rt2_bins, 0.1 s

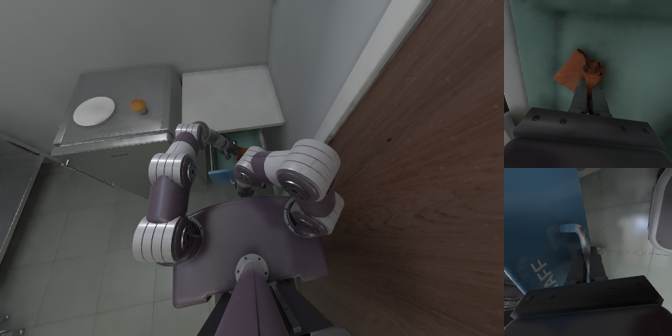R 335 -24 50, 50 0 -87, -87 1 -50, 12. L 514 -23 48, -2 -54 -84, 1 84 -54, 11. Base. Camera 3 -10 919, 42 -8 -90, -18 -98 0

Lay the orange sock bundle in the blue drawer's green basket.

0 128 128 128 128 128 128 254 128 132 124 128 128 128 236 128 128 128
